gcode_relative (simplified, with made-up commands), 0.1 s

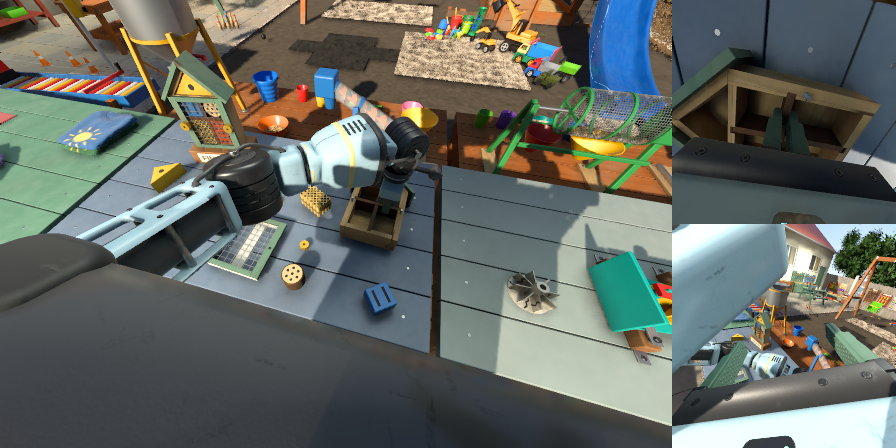R 373 -91 553, 60 80 -7, 74 -52 42, 110. L 590 -14 48, 1 0 -100, -100 7 -1, 8. Base. Head 15 56. Camera 185 19 531, 54 15 -83, 26 -97 0

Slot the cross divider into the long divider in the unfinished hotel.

T2 G91 G1 X-0.2 Y0.9 Z0.0 A0.0 B0.0 C0.0 S20.0
